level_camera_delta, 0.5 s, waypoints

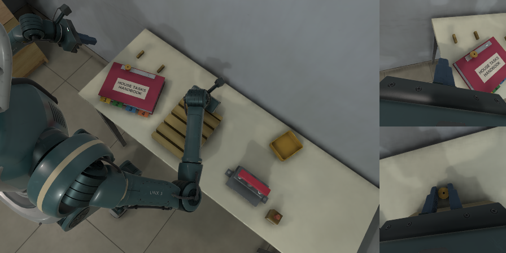R 134 934 443, 31 86 41, 80 0 -60, 23. L -308 829 617, 62 71 33, 47 -1 -88, 0. Base. Camera 1755, 6 94 33, 100 -6 0

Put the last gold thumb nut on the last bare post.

R498472501500499500477 L500500500500500500501 B500500500
